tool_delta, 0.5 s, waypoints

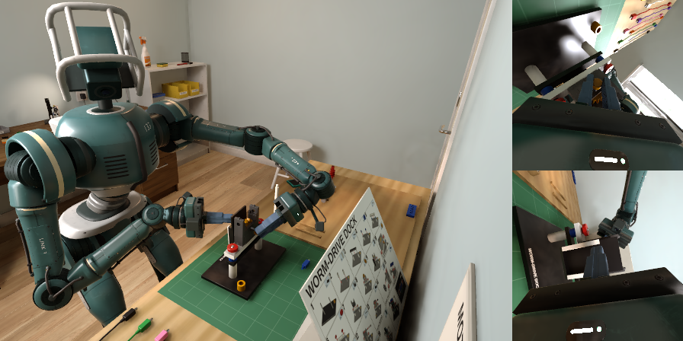R -65 504 748, 100 1 0, 1 -100 1, 0. L 27 505 690, -78 55 -30, -32 -76 -56, 17. Base. Camera 637, 1 42 91, 100 -3 0

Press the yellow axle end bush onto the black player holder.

R485501519500498500500 L498500500500501501483 B500500500
